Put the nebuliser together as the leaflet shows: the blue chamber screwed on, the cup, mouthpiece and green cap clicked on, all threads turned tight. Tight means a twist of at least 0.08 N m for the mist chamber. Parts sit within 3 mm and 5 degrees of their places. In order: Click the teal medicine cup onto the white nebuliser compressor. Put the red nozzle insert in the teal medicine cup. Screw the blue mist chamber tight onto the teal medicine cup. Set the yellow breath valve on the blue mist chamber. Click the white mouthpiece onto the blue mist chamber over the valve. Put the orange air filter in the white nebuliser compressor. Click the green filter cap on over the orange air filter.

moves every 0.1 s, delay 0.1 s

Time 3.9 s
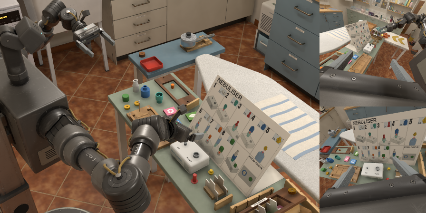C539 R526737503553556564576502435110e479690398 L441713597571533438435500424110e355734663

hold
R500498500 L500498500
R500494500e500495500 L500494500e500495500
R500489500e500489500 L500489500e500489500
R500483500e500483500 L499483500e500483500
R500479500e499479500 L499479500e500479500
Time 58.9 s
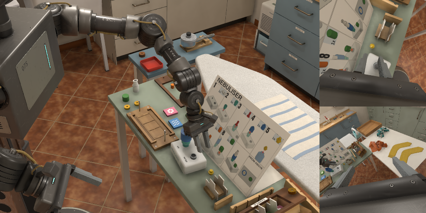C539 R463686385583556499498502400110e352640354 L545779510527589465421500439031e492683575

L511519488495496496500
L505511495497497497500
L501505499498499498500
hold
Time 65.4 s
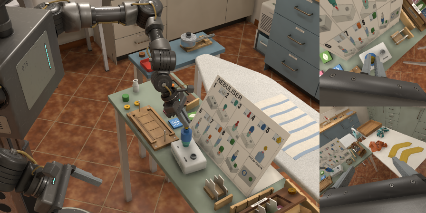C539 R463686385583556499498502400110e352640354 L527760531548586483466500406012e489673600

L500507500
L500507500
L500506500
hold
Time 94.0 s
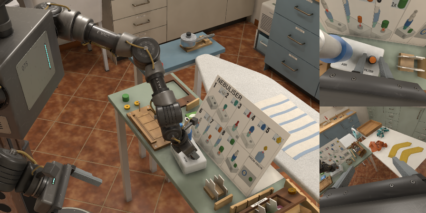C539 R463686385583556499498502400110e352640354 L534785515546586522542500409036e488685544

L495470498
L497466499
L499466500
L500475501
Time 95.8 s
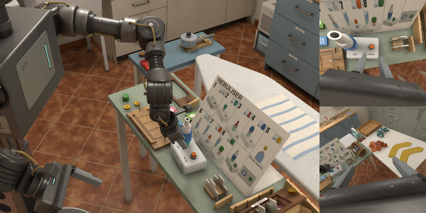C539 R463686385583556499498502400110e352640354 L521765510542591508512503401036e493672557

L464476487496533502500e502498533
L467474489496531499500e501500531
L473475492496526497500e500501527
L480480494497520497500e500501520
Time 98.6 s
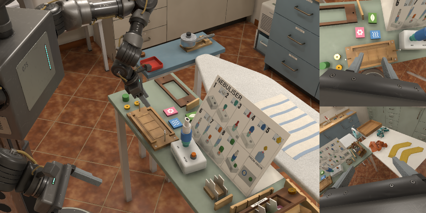C539 R463686385583556499498502400110e352640354 L485766576544590508518499402053e483671616

L473520546500480500500
L471520546500480500500
L469521546500480500500
L468522545501481500500e466521537
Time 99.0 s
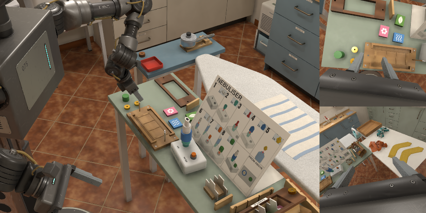C539 R463686385583556499498502400110e352640354 L474774595540589520545500410053e475677626

L467522542500482500500e452522544
L468521539500483500500e446517545
L471518534500485500500e451508538
L480512523500490500500e465502524
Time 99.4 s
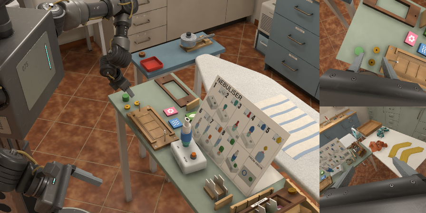C539 R463686385583556499498502400110e352640354 L461783613533589530566500425053e458685642

L488507513500494500500
L495503505
hold
L500500499
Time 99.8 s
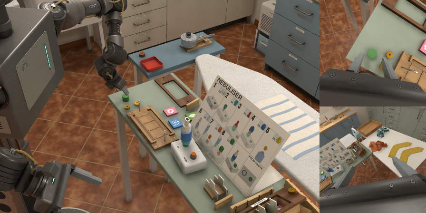C539 R463686385583556499498502400110e352640354 L455786620530589533574500433053e448686649

hold
hold
hold
L501504501
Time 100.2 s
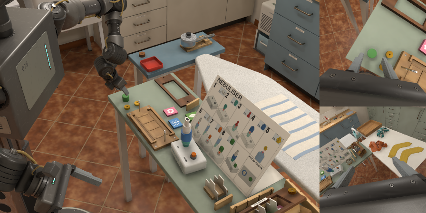C539 R463686385583556499498502400110e352640354 L455786620530589533574500432053e448686649

L502510502
L503518505
L505523507
L506522507
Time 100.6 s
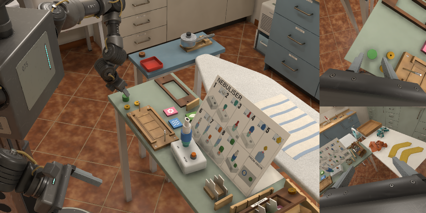C539 R463686385583556499498502400110e352640354 L456790621530589534574500433053e445687651

L505518506e491506503
L504513503e493506502
L502509502
hold
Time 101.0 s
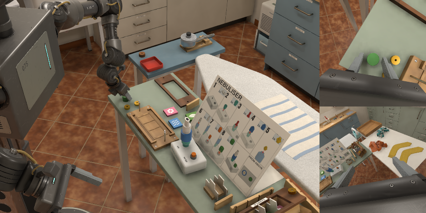C539 R463686385583556499498502400110e352640354 L457798623530589534574500433053e442689652

L500501500
hold
L500500500500500500460
L500500500500500500460
L500500500500500500460
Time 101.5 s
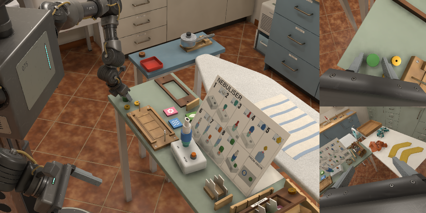C539 R463686385583556499498502400110e352640354 L458800623530589533574500432053e442690652

L500500500500500500460
L500500500500500500467
hold
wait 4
L500493500
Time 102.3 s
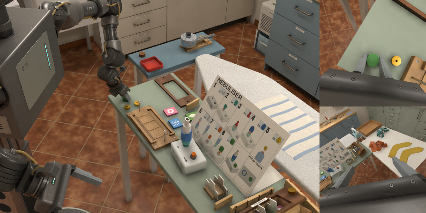C539 R463686385583556499498502400110e352640354 L458800623530589533574500432033e442690652

L500485500
L501471500500503500500
L502459498500506500500
L506450492500507500500
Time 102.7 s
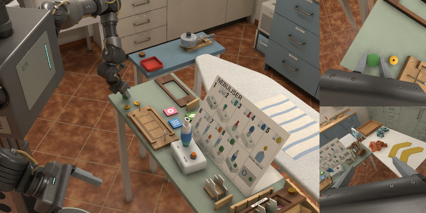C539 R463686385583556499498502400110e352640354 L458791623531589532572500430033e438683655

L512450485500509500500
L523458476501512500500e536493483
L531471467501515500500e549496472
L537486460501515500500e560496461
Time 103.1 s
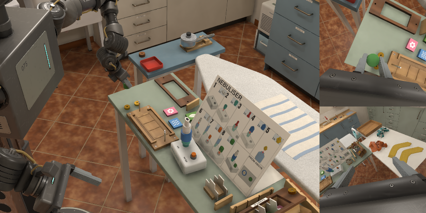C539 R463686385583556499498502400110e352640354 L462774617535590527563499422033e443679653

L538496455501513500500e562496454
L538499453501512500500e558494450
L535500450500512500500e547495453
L532500449500513500500e537498457
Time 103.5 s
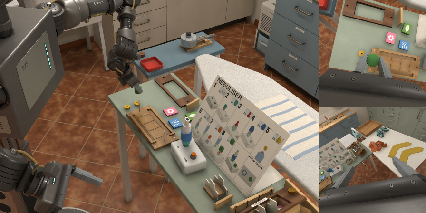C539 R463686385583556499497502400110e352640354 L478771600540589521547500412033e467678636

L530499449500512500500e531499457
L529500447e536493446
L527500447e535490438
L525500446499499500500e530486432
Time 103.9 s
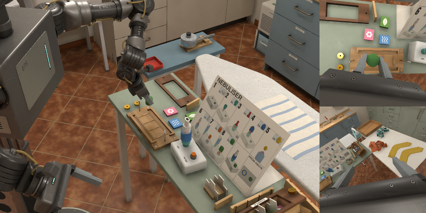C539 R463686385583556499497502400110e352640354 L490771579542589515533500406033e482676616

L523500446500497500500e525488433
L521498445500497500500e518490435
L518498444500497500500e512495439
L517500445500497500500e508493439
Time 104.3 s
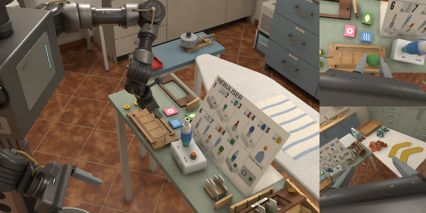C539 R463686385583556499497502400110e352640354 L500771557542589516536500407033e492672589

L519500445500496500500e504493441
L523499447500496500500e500495448
L527499448499496500500
L532501452499495500500
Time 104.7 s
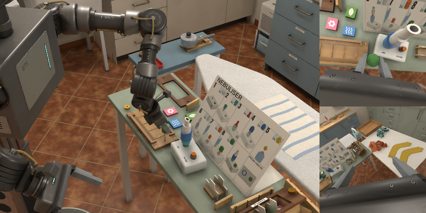C539 R463686385583556499497502400110e352640354 L508770534541589519541501409033e494669565

L537501457500494499500
L538505463500494499500
L534509470499495499500
L523512482
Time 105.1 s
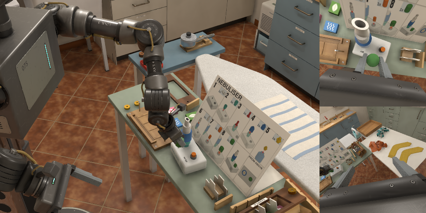C539 R463686385583556499497502400110e352640354 L524772515539589522549501413033e490674546

L511513493500499500500
L504509500
L501504501
L500501501
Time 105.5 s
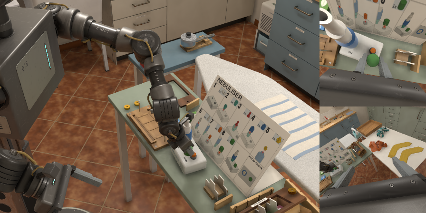C539 R463686385583556499498502400110e352640354 L528776511538590523550501414033e489677542

hold
hold
hold
hold
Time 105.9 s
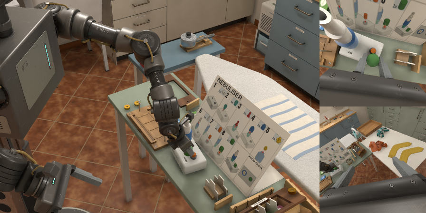C539 R463686385583556499498502400110e352640354 L528776511538590523550500413033e489678542

hold
hold
L503501502
L507501504
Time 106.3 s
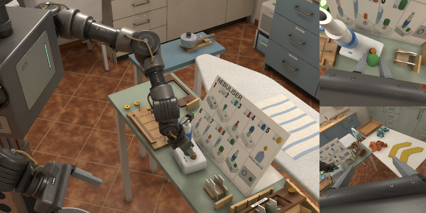C539 R463686385583556499498502400110e352640354 L528776511538590523550500413033e489678542

L511503506
L512503508
L510505507
L508505506
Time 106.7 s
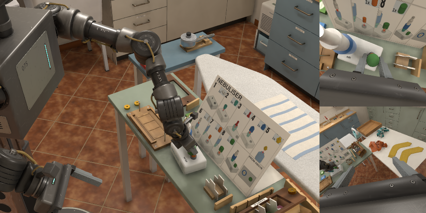C539 R463686385583556499498502400110e352640354 L532777514538590523550500414033e489679543

L504505503
L502505501
L500508500
L500509500
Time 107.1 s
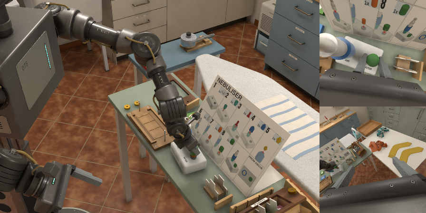C539 R463686385583556499498502400110e352640354 L534780515538590523550500413033e489680544

L500509500
L500509500
L500509501
L500508500
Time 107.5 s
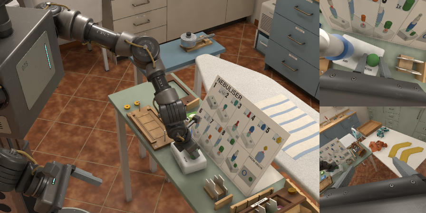C539 R463686385583556499498502400110e352640354 L534784515538590523550500414033e488683543

L500506500
L500505500
L500503500
hold
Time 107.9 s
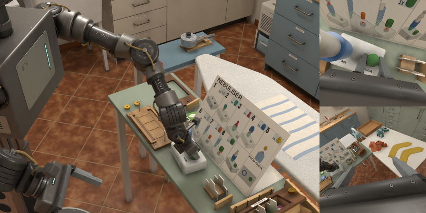C539 R463686385583556499498502400110e352640354 L534786515538590523550500413033e487686542

L500501500
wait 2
L500504501
L501507501
L502510501
L502513501e497513501
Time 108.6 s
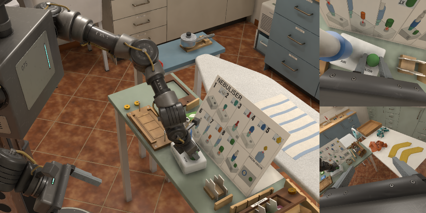C539 R463686385583556499498502400110e352640354 L534786515539589523550500414033e487686542

L503515502e497515502
L503516502e497515502
hold
hold
